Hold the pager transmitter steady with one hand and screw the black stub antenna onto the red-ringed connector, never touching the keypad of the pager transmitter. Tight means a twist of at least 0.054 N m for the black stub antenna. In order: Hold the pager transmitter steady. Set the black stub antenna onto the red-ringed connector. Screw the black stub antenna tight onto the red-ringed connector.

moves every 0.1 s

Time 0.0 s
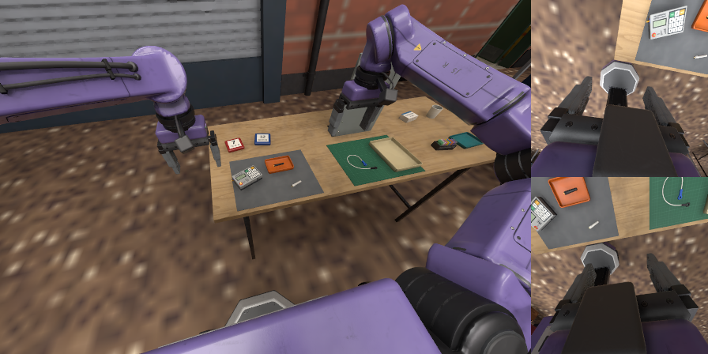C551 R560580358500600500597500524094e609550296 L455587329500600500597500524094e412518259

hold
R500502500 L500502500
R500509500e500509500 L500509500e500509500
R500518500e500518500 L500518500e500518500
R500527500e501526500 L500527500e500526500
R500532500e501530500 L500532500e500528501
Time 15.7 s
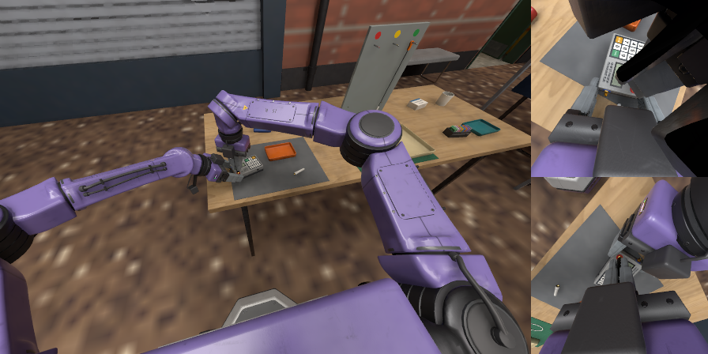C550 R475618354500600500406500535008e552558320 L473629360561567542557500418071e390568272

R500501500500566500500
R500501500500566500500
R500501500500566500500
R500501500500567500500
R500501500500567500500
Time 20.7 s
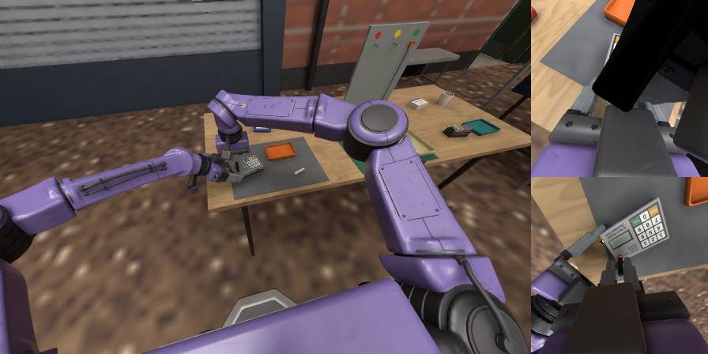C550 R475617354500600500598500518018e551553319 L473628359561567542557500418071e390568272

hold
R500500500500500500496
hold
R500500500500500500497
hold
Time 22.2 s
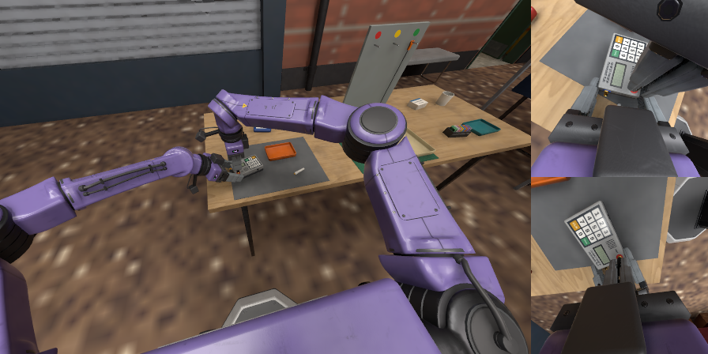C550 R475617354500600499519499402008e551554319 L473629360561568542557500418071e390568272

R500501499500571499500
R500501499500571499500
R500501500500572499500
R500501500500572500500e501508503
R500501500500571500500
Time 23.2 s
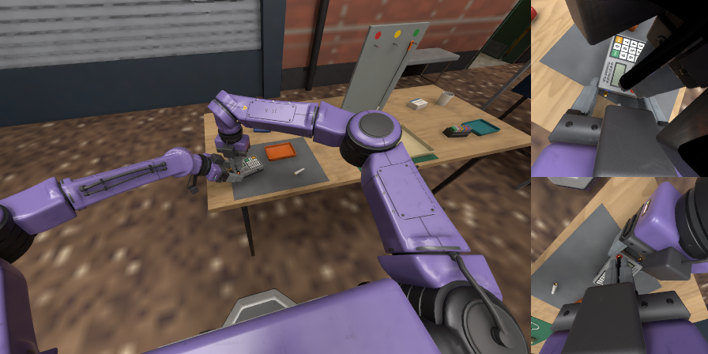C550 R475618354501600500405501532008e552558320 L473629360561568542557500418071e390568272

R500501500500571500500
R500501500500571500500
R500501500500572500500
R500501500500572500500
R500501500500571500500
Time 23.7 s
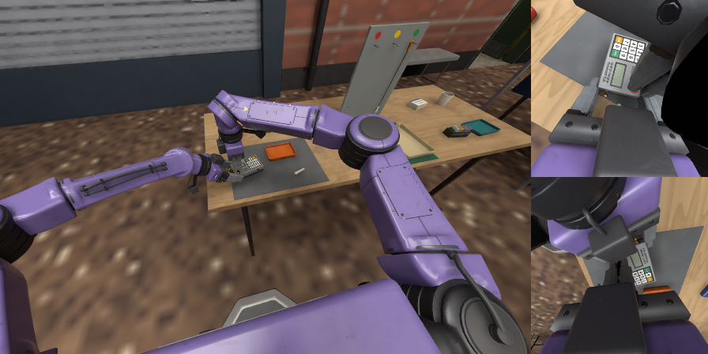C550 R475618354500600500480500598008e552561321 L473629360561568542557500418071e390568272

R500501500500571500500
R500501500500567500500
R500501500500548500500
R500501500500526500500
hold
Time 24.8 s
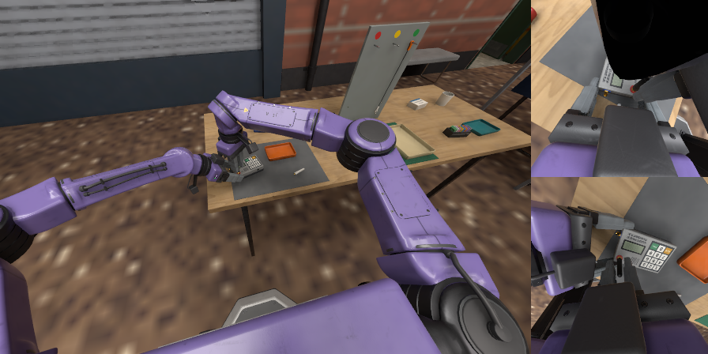C550 R475618355501600500552500586019e552563321 L473629359561567542557500418071e390568272

hold
R500499499500488500500
R500499499500465500500
R500499499500445500500
R500499500500433501500
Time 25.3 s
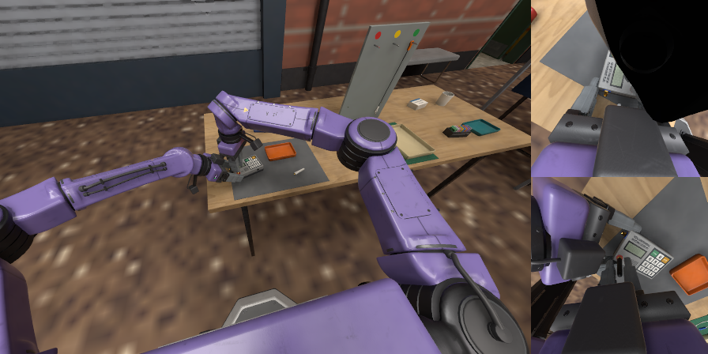C550 R475618354501600500523500597019e552562321 L473629359561567542557500418071e390568272

R500500500500430500500
R500500500500429500500
R500499500500428500500
R500499499499429500500
R500499500500429500500
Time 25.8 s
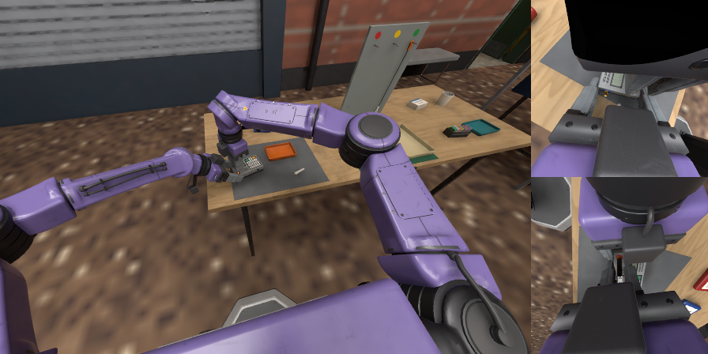C550 R475618354501600500428501569019e552559321 L473629359561567542557500418071e390568272

R500500500500429500500
R500500500500428501500
R500500499500428500500
R500499500500429500500
R500499500500429500500
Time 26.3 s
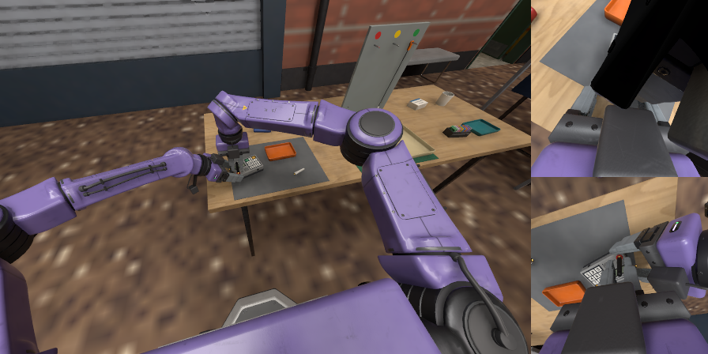C550 R475618354501600500404501472019e551557320 L473629359561567542557500418071e390568272

R500499500499429500500
R500500499499429500500
R500499499500429501500
R500500500500429501500
R500499500500429501500
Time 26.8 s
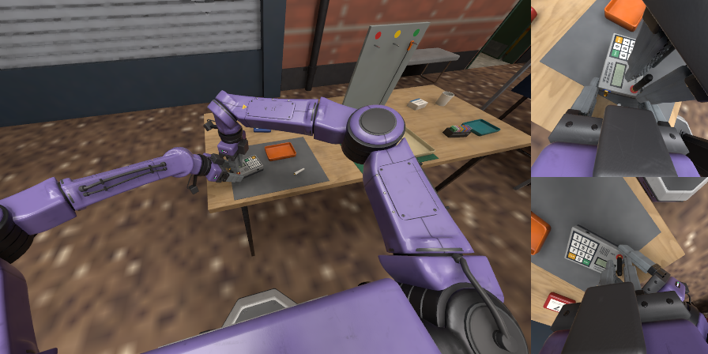C550 R475618354500600500476500403019e551555319 L473629359561567542557500418071e390568272

R500500500500429500500
R500499500500428500500
R500500499500428500500
R500500499500429500500
R500500500500429500500
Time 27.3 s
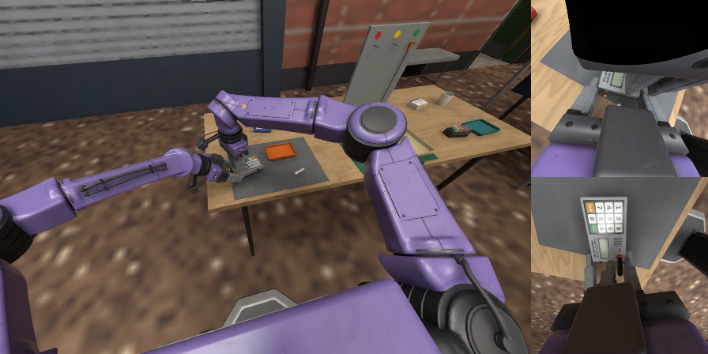C550 R475618354500600500572500431019e551554319 L473629359561567542557500418071e390568272

R500499500500429500500
R500499500500429500500
R500500500500441500500
R501500500500463500500
hold
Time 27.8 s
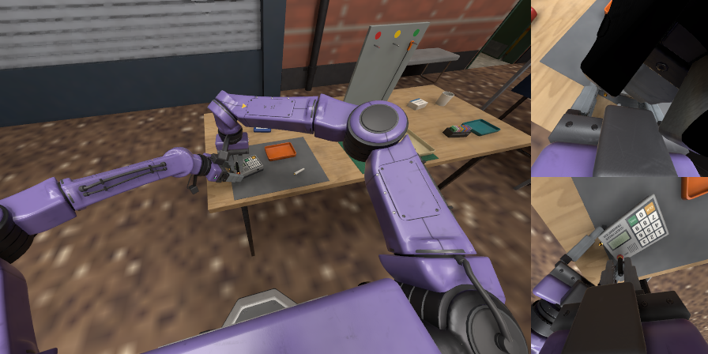C550 R475618354500600500599500514019e551553319 L473629359561567542557500418071e390568272

hold
R500500499
hold
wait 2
R500500500500500500494
hold
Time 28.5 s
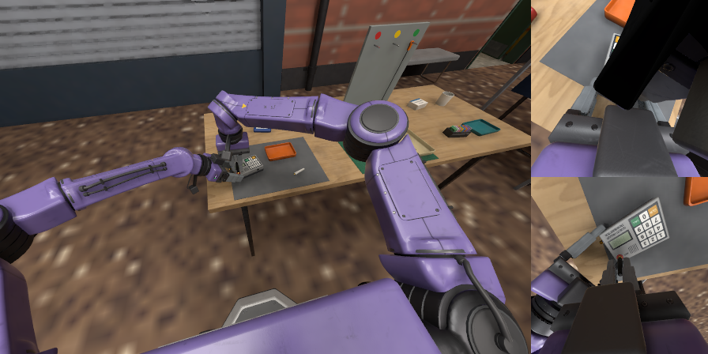C550 R475618354500600500598500518013e551553319 L473629359561567542557500418071e390568272

R500500500500500500496
hold
R500499500500500500497
hold
R500499500500512500500
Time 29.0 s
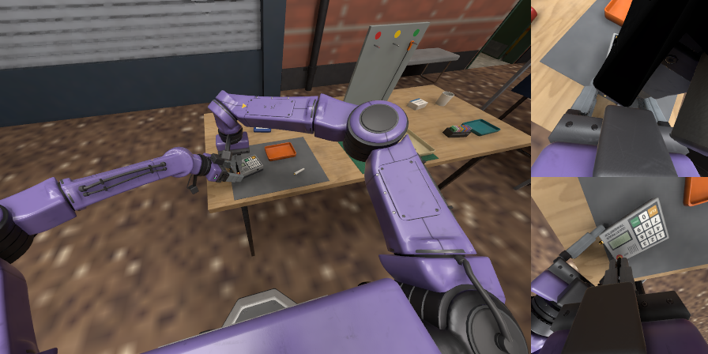C550 R475618354500600500598500518008e551553319 L473629359561567542557500418071e390568272

R500500500500535500500
R500500500500556500500
R500500500500567500500
R500500500500570500500
R500500499500571500500
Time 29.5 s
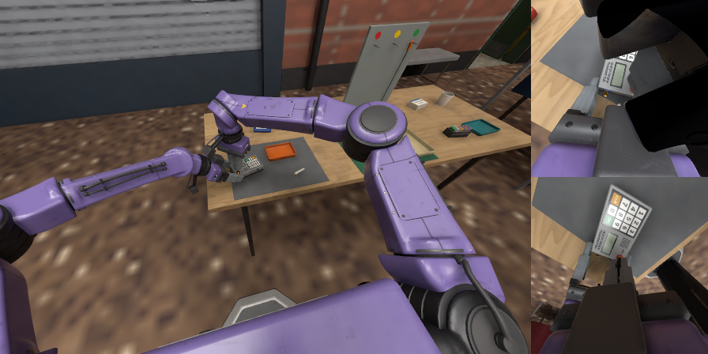C550 R475618354500600500586499448008e551554319 L473629360561567542557500418071e390568272

R500500499500571500500
R500501499500571500500
R500501500500571500500
R500501500500572500500
R500500500500572500500e501506502
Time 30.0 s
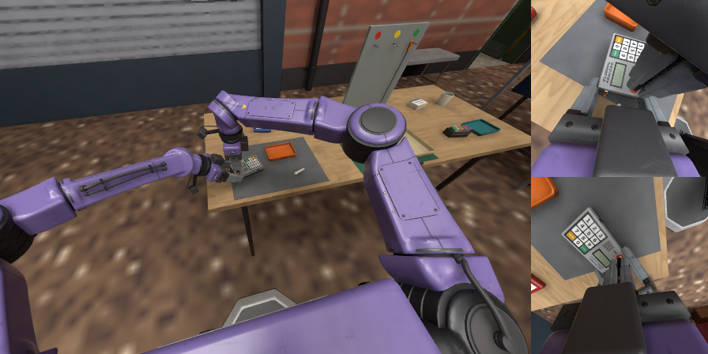C550 R475618354500600500499500400008e551555319 L473629359561568542557500418071e390568272

R500501500500572500500
R500500500500571500500
R500501500500571500500
R500500500500571499500
R500501500500571499500
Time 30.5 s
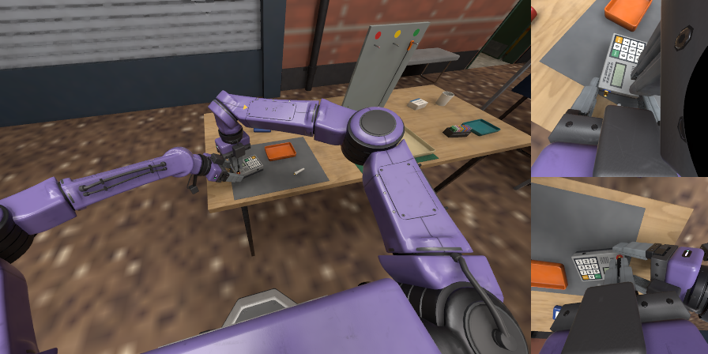C550 R475618354500600500413500451008e552557320 L473629360561568542557500418071e390568272

R500501500500571500500
R500501500500571500500
R500501500500571500500
R500500500500572500500
R500500500500572500500
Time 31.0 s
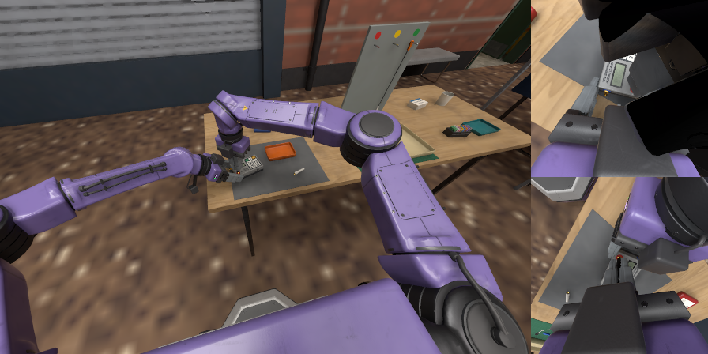C550 R475618354500600500414500551008e552559320 L473629360561567542557500418071e390568272

R500501500500572500500
R500500500500571500500
R500501500500571500500e501509502
R500501500500571500500
R500501500500571500500
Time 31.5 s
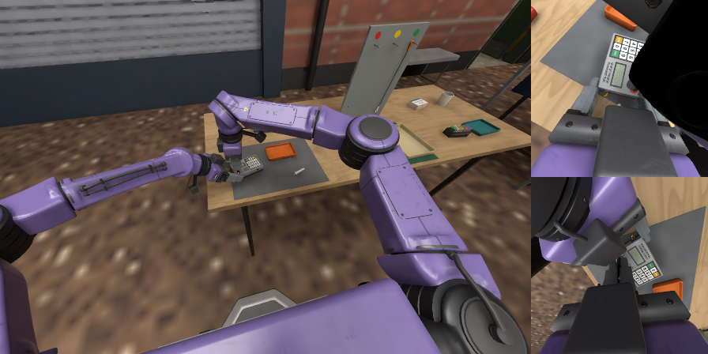C550 R475618354500600500501500600008e552562321 L473629360561567542557500418071e390568272

R500500500500559500500
R500500500500537500500
hold
hold
hold
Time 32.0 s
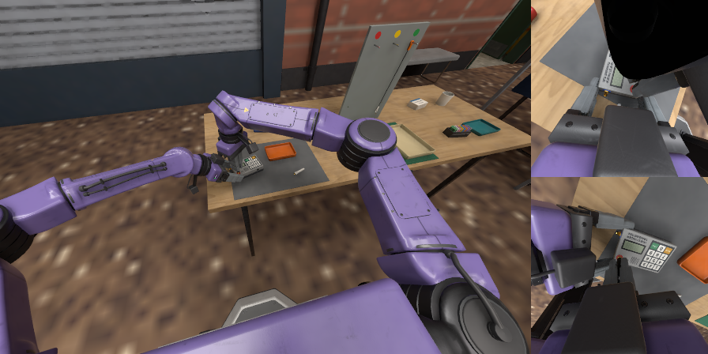C550 R475618354500600500552500586008e552563321 L473629360561567542557500418071e390568272

hold
R500500499500500500510
hold
hold
R500500500
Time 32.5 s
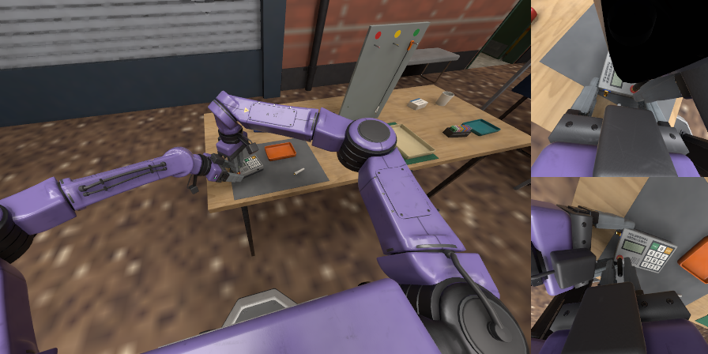C550 R475618354500600500552500586018e552563321 L473629359561567542557500418071e390568272

R500500500500487500500
R500500500500465500500
R500499500500444500500
R500499500500433500500
R500500499500430500500
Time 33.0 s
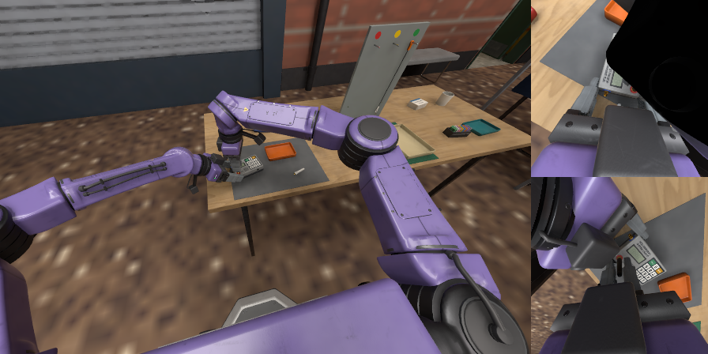C550 R475618354500600500492500600018e552562321 L473629359561567542557500418071e390568272

R500500499500429500500
R500499500500429500500
R500499500500429500500
R500499500500429500500
R500500500500429500500
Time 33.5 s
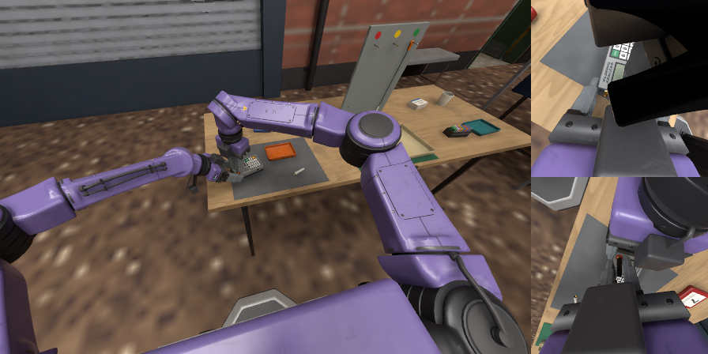C550 R475618354501600500410500544018e552559320 L473629359561567542557500418071e390568272

R500499499500428500500
R500500500499428500500
R500499500500428500500
R500499500500429500500
R500499499500429501500
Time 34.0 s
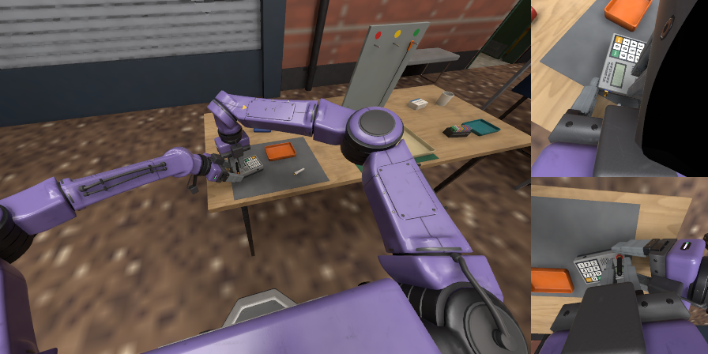C550 R475618355501600500417501444018e551556320 L473629359561567542557500418071e390568272

R500500499499429501500
R500500500499429500500
R500500500500429500500
R500499500500429500500
R500499499500429501500
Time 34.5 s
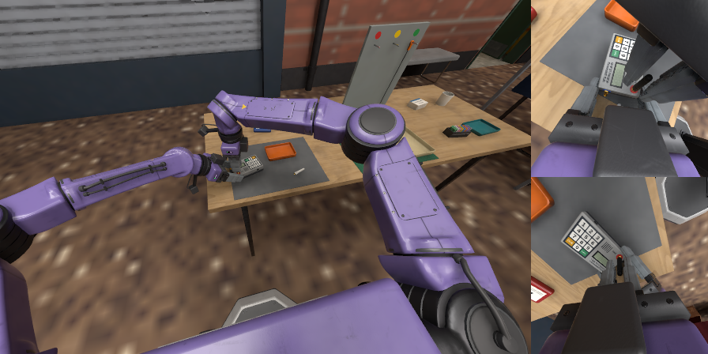C550 R475618354501600500507500400018e551555319 L473629359561567542557500418071e390568272

R500499500500429500500
R500500500500429500500
R500500500500428500500
R500500500500429500500
R501499499499429500500
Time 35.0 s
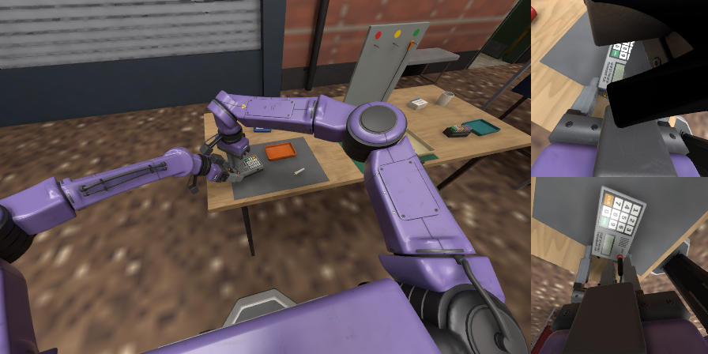C550 R475618354500600500590500456018e551554319 L473629359561567542557500418071e390568272

R501499499499429500500
R500500500500441500500
R500500500500463500500
hold
hold
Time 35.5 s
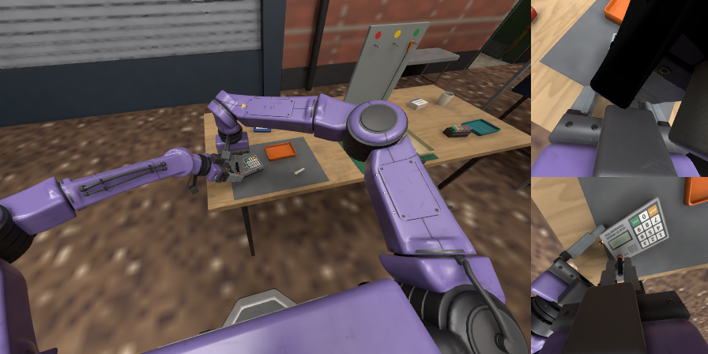C550 R475618354501600500598500518018e550553319 L473629359561567542557500418071e390568272

hold
hold
R500500500500500500494
hold
R500500500500500500496
hold
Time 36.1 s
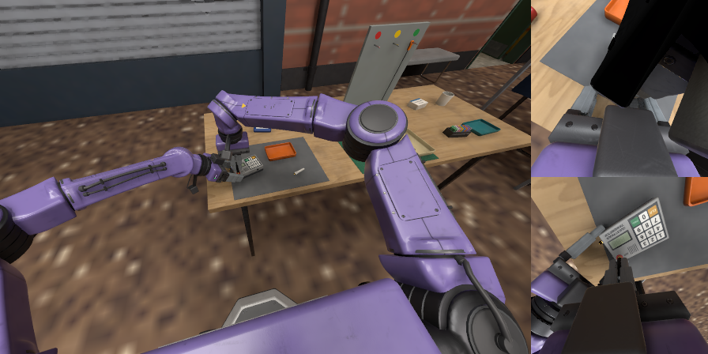C550 R475618354501600500598499518008e550553319 L473629359561567542557500418071e390568272

R500500500500500500497
hold
R500500500500513500500
R500500499500535500500
R500500499500555500500
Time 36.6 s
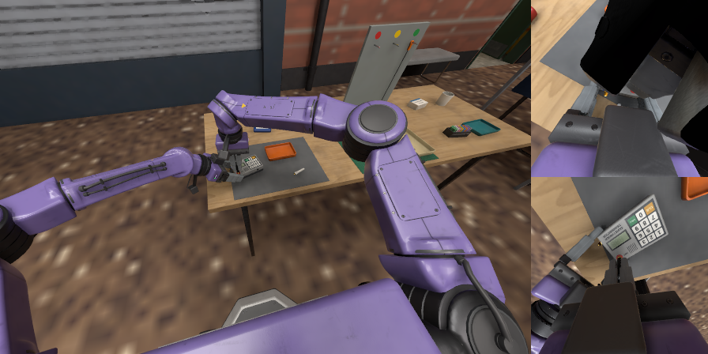C550 R475618354501600499600499504008e550553319 L473629359561567542557500418071e390568272

R500500499501567500500
R500500500501570500500
R500501500500571500500
R500501500500571500500
R500501500500572500500
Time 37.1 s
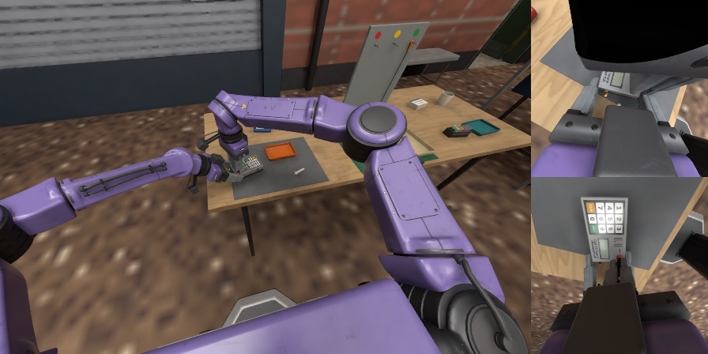C550 R475618354500600500558499418008e551554319 L473629360561567542557500418071e390568272

R500501500500572500500
R500501500500571500500
R500501500500571500500
R500501500500571499500e501508502
R500501500500571499500
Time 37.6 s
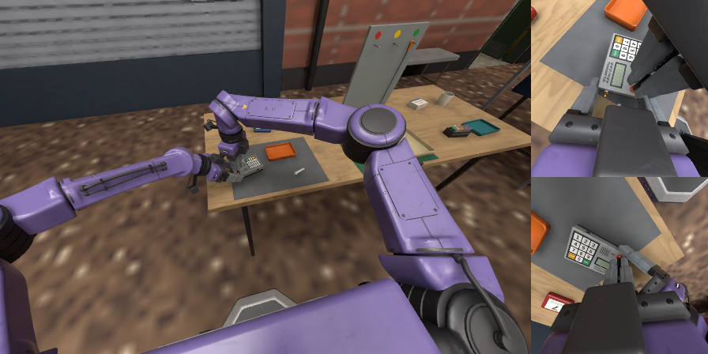C550 R475618354500600500458500409008e551555320 L473629360561568542557500418071e390568272

R500501500500571499500
R500501500500571500500
R500501500500572500500
R500501500500572500500
R500501500500571499500
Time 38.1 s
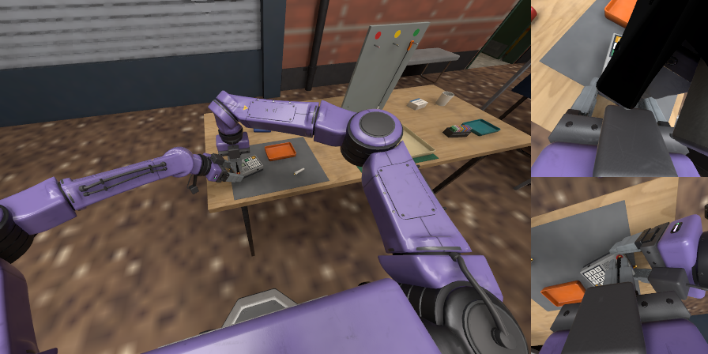C550 R475618354500600500400500491008e552558320 L473629360561568542557500418071e390568272

R500501500500571500500
R500501500500571500500
R500501500500572500500
R500501500500571500500
R500501500500571500500
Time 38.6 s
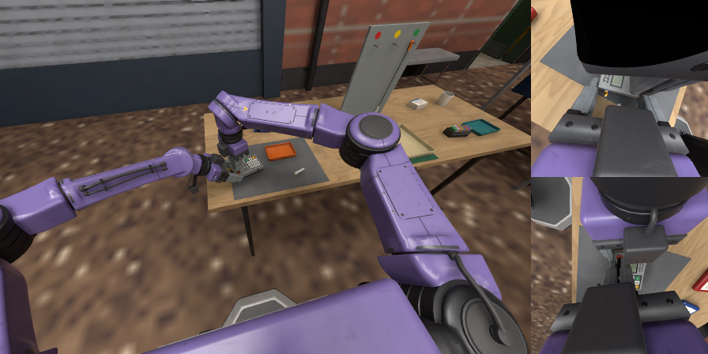C550 R475618354500600500442500582008e552560321 L473629360561567542557500418071e390568272

R500501500500571500500
R500501500500572500500
R500501500500572500500
R500501500500559500500
R500501500500536500500
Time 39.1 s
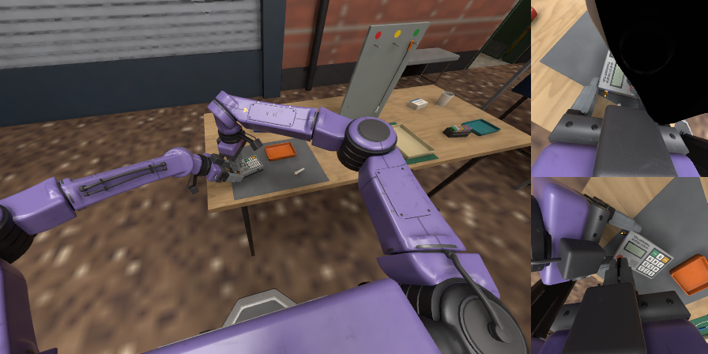C550 R475618354501600500539500592008e552563321 L473629360561567542557500418071e390568272

hold
R500501500500504500500
hold
hold
R500501500500500500510
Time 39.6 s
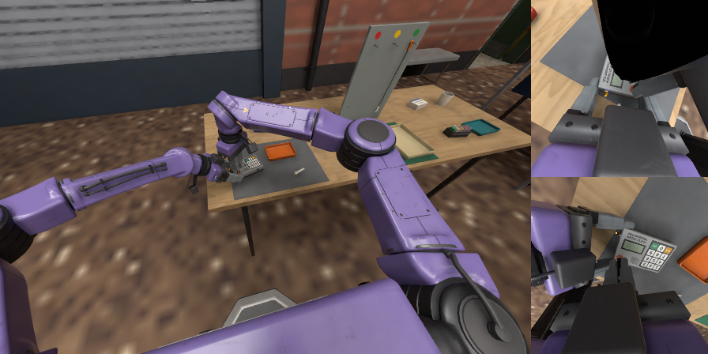C550 R475618354501600500552500585008e552563321 L473629360561567542557500418071e390568272

hold
hold
hold
R500499499500495501500
R500499499500476501500
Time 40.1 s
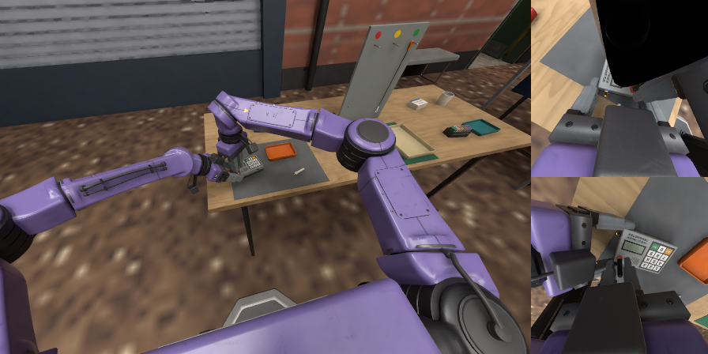C550 R475618354500600500550500587018e552563321 L473629359561567542557500418071e390568272

R500499499500454500500
R500499500500437500500
R500499500500431500500
R500500500500429500500
R500500500500429500500
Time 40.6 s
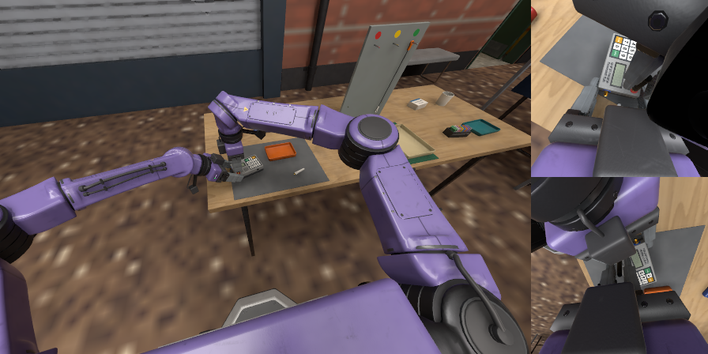C550 R475618354500600500462500592018e552561321 L473629359561567542557500418071e390568272

R500500500500429500500
R500499499500429500500
R500499499500429500500
R500499499500429500500
R500499500500429500500
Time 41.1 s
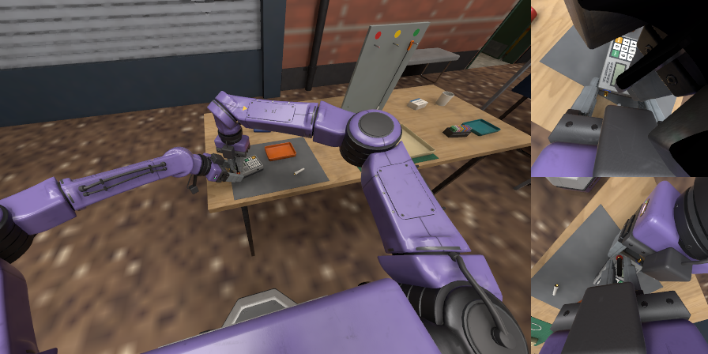C550 R475618354501600500401501514018e552558320 L473629359561567542557500418071e390568272

R500500500499428501500
R500499500499428501500
R500499500500429500500
R500499500500429500500
R500500499500429500500
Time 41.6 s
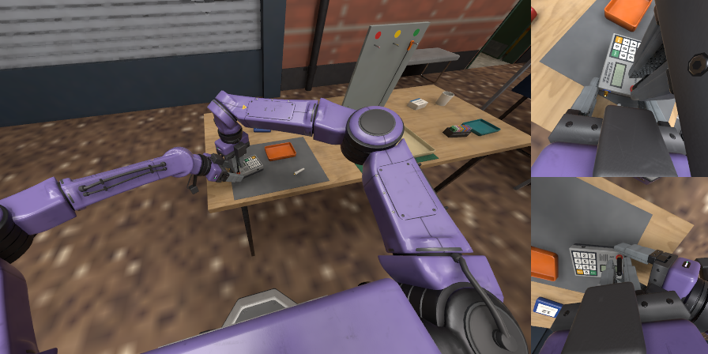C550 R475618354501600500439500421018e551556320 L473629359561567542557500418071e390568272

R500500500500429500500
R500500500500429501500
R500499500500429501500
R500499499500428500500
R500500500500428500500
